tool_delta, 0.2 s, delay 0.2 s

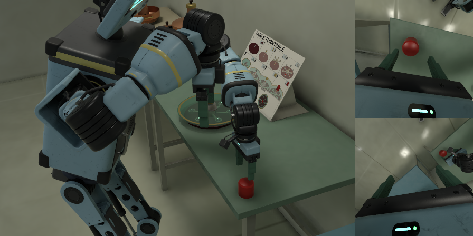R 37 513 913, 0 100 0, 18 0 98, 110. L 164 878 1149, 0 100 0, -31 0 95, 77. Base. Camera 976, -4 50 86, 100 7 0

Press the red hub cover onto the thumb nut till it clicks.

R500500500 L500490510500500500500 B500500500
